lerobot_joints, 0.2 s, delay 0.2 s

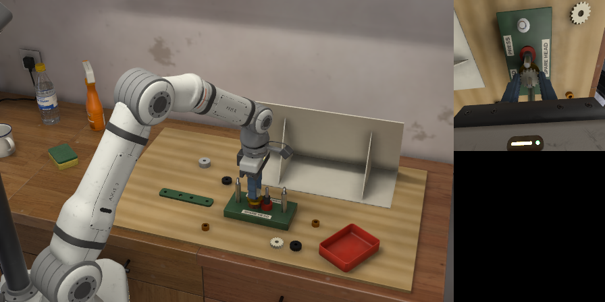R joints -34 32 94 0 54 -115, 529 313 89, 0 0 -100, -53 -85 0, 32. Torso joints 517. Base. Camera 230 -961 1077, 15 82 -55, 98 -19 -2
{"j1.pos": -33.7, "j2.pos": 31.7, "j3.pos": 94.1, "j4.pos": 0.1, "j5.pos": 54.4, "j6.pos": -114.6, "grip.pos": 29, "t1.pos": 517.5, "forward.pos": 0.0, "left.pos": 0.0, "turn_left.pos": 0.0}

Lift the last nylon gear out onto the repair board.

{"j1.pos": -33.7, "j2.pos": 30.9, "j3.pos": 93.4, "j4.pos": 0.1, "j5.pos": 55.9, "j6.pos": -114.6, "grip.pos": 24, "t1.pos": 517.5, "forward.pos": 0.0, "left.pos": 0.0, "turn_left.pos": 0.0}
